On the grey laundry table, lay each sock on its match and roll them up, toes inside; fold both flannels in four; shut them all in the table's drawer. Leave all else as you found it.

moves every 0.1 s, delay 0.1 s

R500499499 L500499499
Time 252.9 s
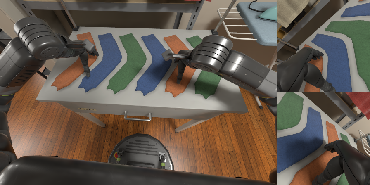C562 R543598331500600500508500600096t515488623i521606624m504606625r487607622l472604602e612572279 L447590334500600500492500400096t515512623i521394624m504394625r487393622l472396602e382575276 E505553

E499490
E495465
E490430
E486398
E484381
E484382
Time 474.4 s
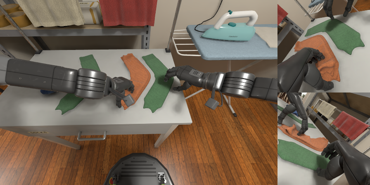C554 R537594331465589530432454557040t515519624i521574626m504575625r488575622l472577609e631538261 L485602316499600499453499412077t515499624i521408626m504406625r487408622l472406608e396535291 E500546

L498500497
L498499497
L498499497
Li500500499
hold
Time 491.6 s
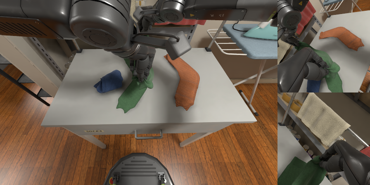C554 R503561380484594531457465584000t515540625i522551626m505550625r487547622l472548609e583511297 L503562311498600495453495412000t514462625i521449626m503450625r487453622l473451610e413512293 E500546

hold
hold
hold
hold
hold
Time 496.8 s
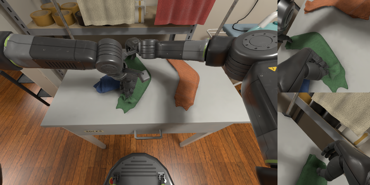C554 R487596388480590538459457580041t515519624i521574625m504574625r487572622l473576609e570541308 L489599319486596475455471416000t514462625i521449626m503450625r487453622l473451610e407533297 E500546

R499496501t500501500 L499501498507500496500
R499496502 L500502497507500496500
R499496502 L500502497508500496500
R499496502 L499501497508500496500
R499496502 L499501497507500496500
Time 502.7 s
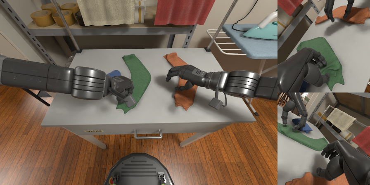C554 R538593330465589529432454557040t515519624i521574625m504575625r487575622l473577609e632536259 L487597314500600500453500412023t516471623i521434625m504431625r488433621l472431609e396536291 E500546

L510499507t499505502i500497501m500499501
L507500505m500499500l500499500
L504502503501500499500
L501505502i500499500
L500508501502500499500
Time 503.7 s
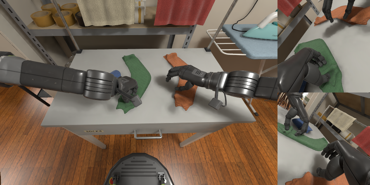C554 R538593330465589529432454557040t515519624i521574625m504575625r487575622l473577609e632536259 L491602318501600502453502412030t515476625i521431625m504431625r487430621l472428609e400539295 E500546

hold
Lt500506500i500494500m500494501r500494500l500495500
L499501498t501513499i500487499m500487500r500489500l500490500
L498501497t501521499i500480499m500480500r500487501l500485500
L497501496t501526499i500476499m500476499r500485500l500486499
L497500496t501524498i500481498m500481498r500489500
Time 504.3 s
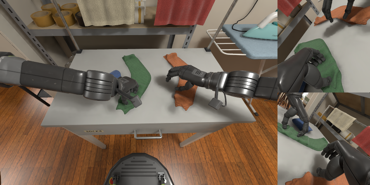C554 R538593330465589529432454557040t515519624i521574625m504575625r487575622l473577609e632536259 L491602317501600502453502412059t515488624i521414625m504415625r487418622l472413610e400539294 E500546

L497500495t500518498i500488498m500488498l500496499
L497500495t500504500i500502501m500495500r500499500l501500500
L497500496t500483502i500512502m500506501r500503500l500502501
L498499496t501468501i500519503m500512502
L498500496t502458496i499522500m500515500
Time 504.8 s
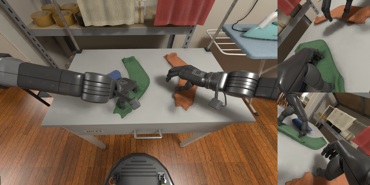C554 R538593330465589529432454557040t515519624i521574625m504575625r487575622l473577609e632536259 L490602316501600502453502412078t515499624i521408625m504403624r487411622l472410609e399539294 E500546

L497501496t502469495i499516499m500512500r500503500l500503500
L497501497t501484496i500513498m500513499r500508500l500508500
L497500496t499499500i500509499m500511500r500513500l500512500
L497500495t499505502i500505500r500514500l500513500
L497500495t499506502m500504500r500511500l500510500
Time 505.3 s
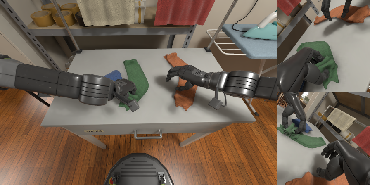C554 R538593330465589529432454557040t515519624i521574625m504575625r487575622l473577609e632536259 L489602314501600502453502412022t516464621i520431624m504424624r487423622l472421609e398539293 E500546

L497500496t499506502r500507500l500507500
Lt499505502m500502501r500504500
Lt500505502i501499501m500501501
Lr500502500l500502500
Li501500500m500502500r500502500l500502500
Lt500502500i500501500r500502500l500502500
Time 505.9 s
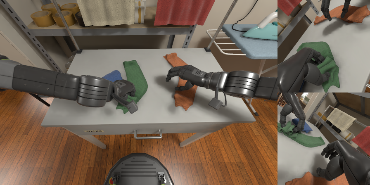C554 R538593330465589529432454557040t515519624i521574625m504575625r487575622l473577609e632536259 L488602313501600502453502412027t515472624i521431625m504428625r487433622l472432609e397539293 E500546

Lr500502500
hold
L499499499t500503501i500499500m500499500r500499500l500499500
L499496499t500507501i500495500m500496500r500494500l500494500
L499492499t500512501i500491500m500493500r500490500l500488500
L500488499t500511500i500491500m500493500r500489500l501489500
L500486499i500494500r500491500l501492500e500490499
L499486498e501489498
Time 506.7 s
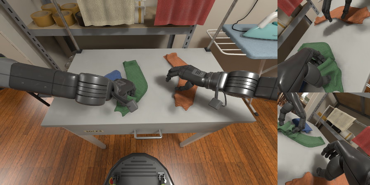C554 R538593330465589529432454557040t515519624i521574625m504575625r487575622l473577609e632536259 L488600313501600502453502412045t515482624i521423625m504422625r487425622l472422610e397538292 E500546

L499485498e499488497
L498485497
L497486495
L497487494
L497488495
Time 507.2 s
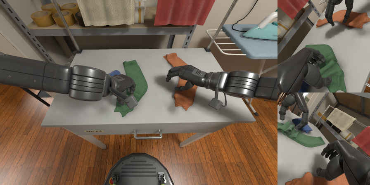C554 R538593330465589529432454557040t515519624i521574625m504575625r487575622l473577609e632536259 L488593312501600502453502412050t515485624i521421625m504420625r487420622l473418610e397533291 E500546

L497490495
L497493496
hold
hold
L499499499
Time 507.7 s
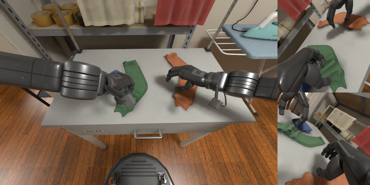C554 R538593330465589529432454557040t515519624i521574625m504575625r487575622l473577609e632536259 L487589311501600502453502412050t515485624i521421625m504420625r487420622l473418610e396531290 E500546

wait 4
L499499499
hold
hold
hold
R499499501 L499499500 B499500500
R499499502 L499499502 B497500500
R499499504 L499499504 B495500500
R500499505 L499499505 B494500500
R500498507 L500499507 B492500500
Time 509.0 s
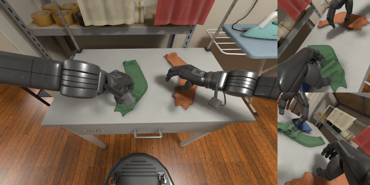C554 R538593331465589529432454557040t515519624i521574625m504575625r487575622l473577609e631536260 L487589311501600502453502412050t515485624i521421625m504420625r487420622l473418610e395531289 E500546

R499499509 L500499509 B491500500
R499499510 L500499510 B490500500
R499499511 L499499511 B489500500
R500499513 L499499513 B487500500
R500498514 L499499514 B486500500
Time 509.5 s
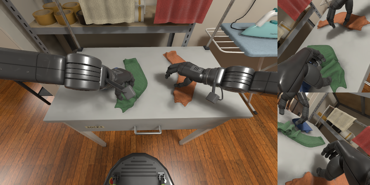C554 R538593336465589529432454557040t515519624i521574625m504575625r487575622l473577609e629533264 L487589316501600502453502412050t515485624i521421625m504420625r487420622l473418610e395531290 E500546

R499498514 L499498514 B485500500
R499499515 L499499515e502499501 B484500500
R499499517 L499499516e502498501 B483500500
R500498517 L499499517 B483500500
R500498518 L500498518 B483500500
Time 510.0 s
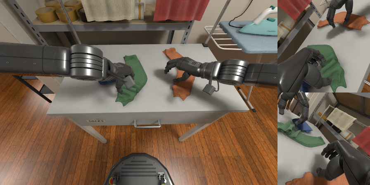C554 R538593343465589529432454557040t515519624i521574625m504575625r487575622l473577609e625529269 L486589323501600502453502412050t515485624i521421625m504420625r487420622l473418610e396531290 E500546

R500499518 L500499518 B483500500
R499500519 L500499519 B482500500
R499498518 L499499518 B482500501
R499498517 L499499518 B482500501
R500498517 L499499518 B483500500
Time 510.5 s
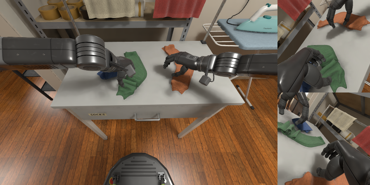C554 R538593352465589529432454557040t515519624i521574625m504575625r487575622l473577609e619524276 L486589333501600502453502412050t515485624i521421625m504420625r487420622l473418610e397532291 E500546

R500499517 L500499517 B483500499
R500499517 L500499517 B483500500
R499499516 L499499516e505498503 B484500500
R499499515 L499498515 B485500500
R499499514 L499498514 B486500500
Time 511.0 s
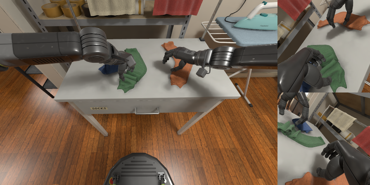C554 R538593361465589529432454557040t515519624i521574625m504575625r487575622l473577609e613521282 L486589341501600502453502412050t515485624i521421625m504420625r487420622l473418610e399533293 E500546

R500499514 L500499513 B487500501
R500498512 L499499512 B488500500
R500498511 L499499511 B489500500
R499499509 L499499509 B490500500
R499499507 L500499507 B492500500
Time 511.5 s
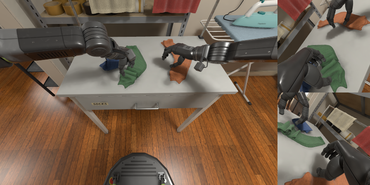C554 R538592367465589529432454557040t515519624i521574625m504575625r487575622l473577609e607519286 L486589348501600502453502412050t515485624i521421625m504420625r487420622l473418610e401533294 E500546

R500499506 L500499506 B494500500
R500499505 L500499505 B495500500
R500499503 L500499503 B496500500
R500498501 L499499501
hold
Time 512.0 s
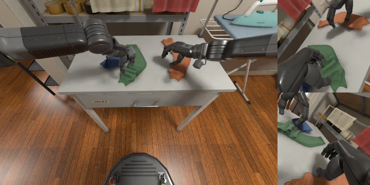C554 R538593370465589529432454557040t515519624i521574625m504575625r487575622l473577609e605519288 L486589351501600502453502412050t515485624i521421625m504420625r487420622l473418610e402533295 E500546

hold
hold
R499499499
hold
hold
hold
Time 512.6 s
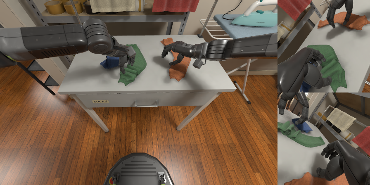C554 R538592371465589529432454557040t515519624i521574625m504575625r487575622l473577609e605519288 L486589351501600502453502412050t515485624i521421625m504420625r487420622l473418610e402533295 E500546

R493499500 L499499497499500500500
R486498502e497506505 L497500495499500501500
R480498503499501499500e494507508 L496500493498500501500
R478498503e492506509 L496501492498500501500
R476497503499501499500e488502510 L496501491497500501500
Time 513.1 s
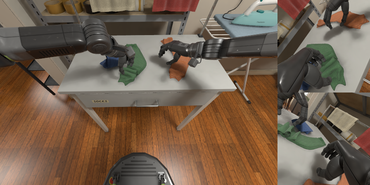C554 R533592372466589529432455558040t515519624i521574625m504575625r487575622l473577609e604520289 L485589349500600500453500412050t515485624i521421625m504420625r487420622l473418610e402533294 E500546

R475498503500501499500e487502510 L496502491497500502500
R474499503500502499500 L495503491497500502500
R473499504499502499500 L496503492497500502500
R473498504499502499500 L496504492496500502500
R473497504 L497504493496500502500
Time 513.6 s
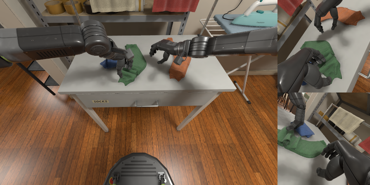C554 R521592374468590528432457560040t515519624i521574625m504575625r487575622l473577609e598522294 L483591345497600495453494412050t515485624i521421625m504420625r487420622l473418610e401533293 E500546

R475498503500501499500 L497504495497500502500
R476498503499501499500 L499505496497500502500
R477499503499502499500 L499506497
R478498503499502499500 L500506497498500500500
R480499502499502499500 L500506498
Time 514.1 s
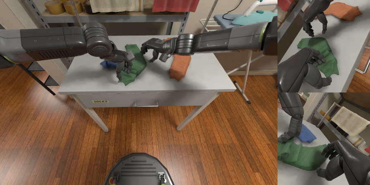C554 R509592376470591528433459562040t515519624i521574625m504575625r487575622l473577609e590522298 L482594343494599490453488412050t515485624i521421625m504420625r487420622l473418610e402533294 E500546

R481498502 L500506498
R483501502500501499500 L500507498
R486504502500501499500 L500508498
R487509501 L500507499
R490513501 L500507499
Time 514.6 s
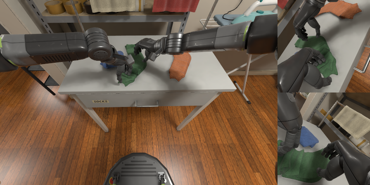C554 R501593377472592527434461564040t515519624i521574625m504575625r487575622l473577609e584524302 L482597343495599489453488413050t515485624i521421625m504420625r487420622l473418610e401535294 E500546

R492515500 L500506499
R494513500 L501505499
R496507500 L501502499
hold
Rt500499501
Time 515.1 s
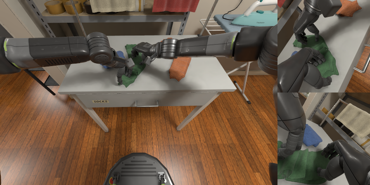C554 R498599377472592527434461564040t515520624i521574625m504575625r487575622l473577609e583531304 L483600343495599489453488413050t515485624i521421625m504420625r487420622l473418610e402537295 E500546

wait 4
Rt501498500
Rt501497500 L501499500
hold
Rt501497501
hold
hold
Li500499500
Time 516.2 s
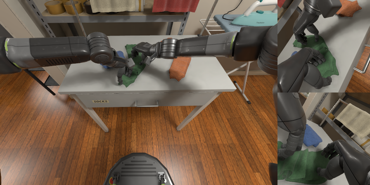C554 R498598378472592527434461564039t515520625i521574625m504575625r487575622l473577609e582531304 L483600343495599489453488413050t515485624i521421625m504420625r487420622l473418610e402537295 E500546

R501502498t501496500 L500499497
L500499496
R502502497 L500499495
R503501497 L500499494
R503501496 L500499493i499500500
R504501497t500495501 L500499493
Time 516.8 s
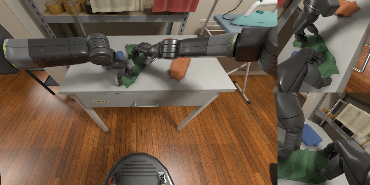C554 R498599377472592527434461564039t515521624i521574625m504575625r487575622l473577609e583532304 L483600341495599489453488413050t515485624i521420625m504420625r487420622l473418610e401537294 E500546

R504501496t500495501 L499499493
R504501496t500494501 L499499492e500496499
R504501496 L500499491i500501500
R504501497t499494500 L501499491i501501500
R505501497 L500500491
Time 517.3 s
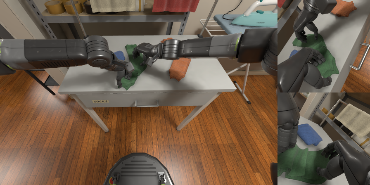C554 R499598376472592527434461564039t516520625i521574625m504575625r487575622l473577609e585532303 L483600338495599489453488412050t515485624i520420625m504420625r487420622l473418610e400536294 E500546

R505501496 L500500491
R505501496 L500499492
R504501496 L500499491
R504501496 L500499491
R505501496t499495501 L499499491
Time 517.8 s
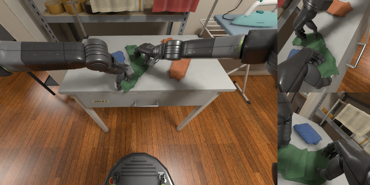C554 R501598375472592527434461564041t515519624i521574625m504575625r487575622l473577609e587532303 L482600334495599489453488412050t515485624i521421625m504420625r487420622l473418610e399536293 E500546

R505501496 L500499491
R505501497 L500499491
R504502497 L500500491
R505502497 L500500492
R504502496t500496500 L500499493
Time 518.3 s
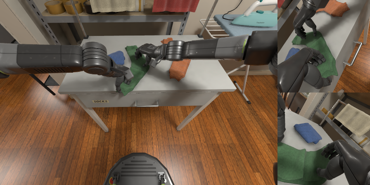C554 R503598374472592527434461564041t515519625i521574625m504575625r487575622l473577609e589532302 L482600330495599489453488413050t515485624i521421625m504420625r487420622l473418610e398536292 E500546

R504501497 L500499493
R504501497 L500499493
R504501497 L500499494
R504501497 L500499494
L500499495
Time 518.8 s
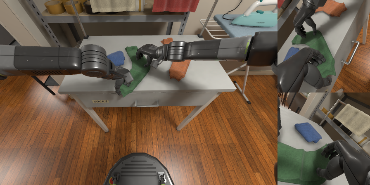C554 R504598373472592527434461564041t515519624i521574625m504575625r487575622l473577609e591533301 L482600328495599489453488413050t515485624i521421625m504420625r487420622l473418610e397536291 E500546

R502501498 Lm500501500
hold
Rt499496500 Lm500501501
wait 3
R502496499
R503490499t499496501
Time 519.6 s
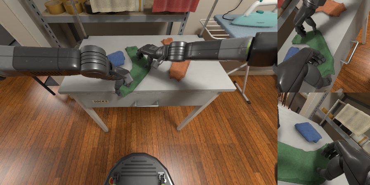C554 R505598373472592527434461564041t515519624i521574625m504575625r487575622l473577609e591533301 L482600327495599489453488413050t515485624i521421625m504421626r487420622l473418610e397536291 E500546

R503485499 Lm499500499
R503484498t500501500 L500499498
R505488497t500503499 L500500497501500500500
R508491495501499501500t500504499 L500500496
R512493493501498501500t500502500 L500500494502500500500m501500500
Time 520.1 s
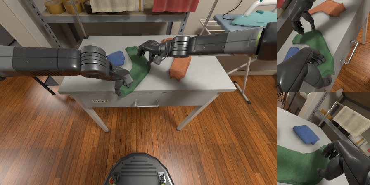C554 R506593372472592527434461564042t515518624i521574625m504575625r487575622l473577609e591527299 L482600326495599490453489412050t515485624i521421625m503421625r487420622l473418610e397536291 E500546

R515494489501498501500 L500500493502500499500
R519494486501499501500 L500500493502501499500
R520495483501499501500 L499500493502501499500
R522495481501498501500 L500500493502501499500
R523496479501498501500 L499500493502500499500
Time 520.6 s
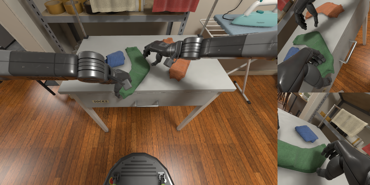C554 R514590367470591528433458562041t515519625i521574625m504575625r487575622l473577609e600526294 L482600324496600493452492413050t515485624i521421625m504421625r487420622l473418610e395537290 E500546

R523498479501498502500 L499500494502500499500
R522499480 L499500495502500499500
R519499481501498501500 L500500496503501498500
R517499481 L499501497505501497500e495503496
R515500481 L499501497508500496500
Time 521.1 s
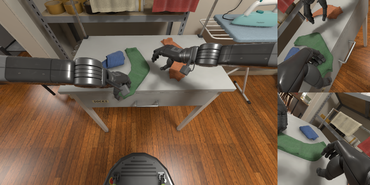C554 R525590358467590529432456559041t515519625i521574625m504575625r487575622l473577609e612527285 L482601322498600497451497413050t515485624i521421625m504421625r487420622l473418610e393538289 E500546

R514501482 L498502497509500495500
R513502482500499500500 L499503497510500494500
R512502483 L498504498511500493500
R511501484500499501500 L499504497512500493500
R510502486 L498503497512500493500
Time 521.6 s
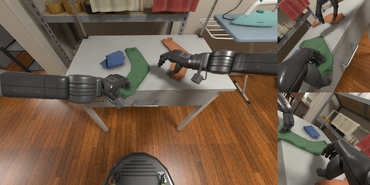C554 R532590350466589529432455558041t515519625i521574625m504575625r487575622l473577609e619527277 L482602322508599514452516414050t515485624i521421625m504421625r487420622l473418610e389543285 E500546

R508502487 L499504498512500493500
R507502488 L499504498513500493500
L499504498513500493500
L499504498513500493500e492521488
R499499499 L499504499512500493500e493520488
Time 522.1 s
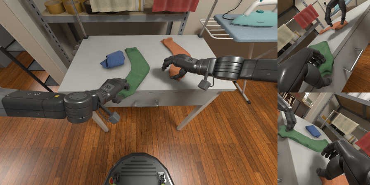C554 R535591345465589529432455558041t515519625i521574625m504575625r487575622l473577609e623529272 L482604322518592534455538419050t515485624i521421625m504421625r487420622l473418610e384554280 E500546

L499504498512500493500e494520488
L499504498511500494500
L500503499510500494500
L500502500509500495500
L500502500507500496500
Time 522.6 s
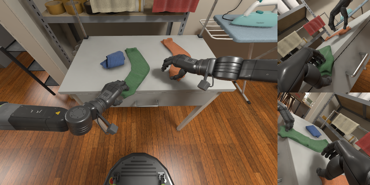C554 R535592345465589529432455558041t515519625i521574625m504575625r487575622l473577609e623529272 L482606322528582550460557428050t515485624i521421625m504421625r487420622l473418610e381563275 E500546

R500499499501500500500 L500501499505500498500
L500500499502500499500
L500499499
hold
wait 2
L500499500
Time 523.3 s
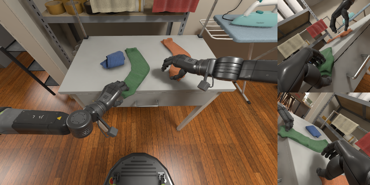C554 R535592345465589529432455557041t515519625i521574625m504575625r487575622l473577609e624530272 L482606322530579554462562431050t515485624i521421625m504421625r487420622l473418610e381567273 E500546

L501499501501500499500
L501500501502500499500
L501501501503500498500
L501501502503500498500
L502500503503500498500
L502500503503500499500
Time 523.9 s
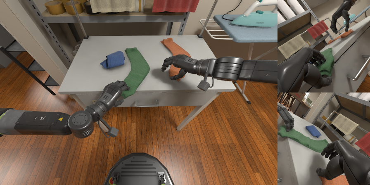C554 R535592345465589529432455557041t515519625i521574625m504575625r487575622l473577609e624530272 L483607323531576556463565433050t515485624i521421625m504421625r487420622l473418610e381569273 E500546

L502500502503500499500
L501500502503500499500
L501500502502500498500
L501500502502500498500
L501500501
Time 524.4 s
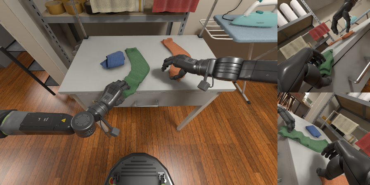C554 R535592345465589529432455557041t515519625i521574625m504575625r487575622l473577609e624530272 L484607325533573560464568436050t515485624i521421625m504421625r487420622l473418610e382571273 E500546

hold
L500499500501500500500
hold
hold
hold
